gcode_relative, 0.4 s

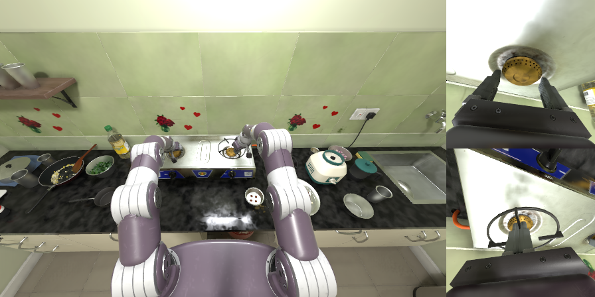R 652 -82 198, 30 21 -93, -50 86 3, 3. L 698 319 160, 55 11 -83, -20 98 -1, 81. Base. Head 0 46. Camera 26 1 868, 70 0 -72, 0 -100 0

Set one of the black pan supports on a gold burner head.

T1 G91 G1 X6.8 Y-7.5 Z-10.8 A-1.7 B-0.3 C7.7 S0.0
T2 G91 G1 X-0.2 Y-0.3 Z-2.4 A0.0 B0.0 C0.0 S90.8
